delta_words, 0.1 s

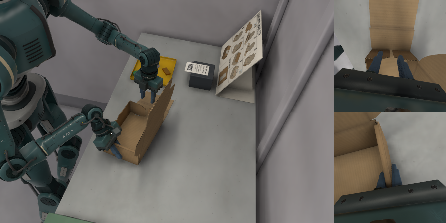R -100 989 703, 47 86 -19, -39 1 -92, 9. L -6 909 941, 1 100 -1, 84 -1 -54, 39. Base. Camera 1016, 6 72 69, 100 -8 0

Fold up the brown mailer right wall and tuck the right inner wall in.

R right 6 near 3 ccw 1 tipright 2 close 9 L right 10 up 1 away 32 tipaway 1 cw 13 close 12 B500500500
